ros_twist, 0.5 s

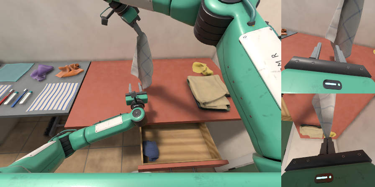R 716 3 1232, 25 -51 -82, 89 45 0, 2. L 604 34 986, 99 13 1, 13 -99 1, 43. Base. Head 0 48. Camera 135 1 1444, 67 0 -75, 0 -100 0

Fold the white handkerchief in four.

right_twist: {linear: {x: 0.002, y: 0.024, z: -0.004}, angular: {x: 0.00, y: -0.01, z: -0.09}}
right_gripper: {position: 0.005}
left_twist: {linear: {x: 0.007, y: -0.028, z: -0.003}, angular: {x: 0.00, y: 0.00, z: 0.39}}
left_gripper: {position: 0.040}
cmd_vel: {linear: {x: 0.000, y: 0.000}, angular: {z: 0.000}}
head: {pan: 0.00, tilt: 0.00}
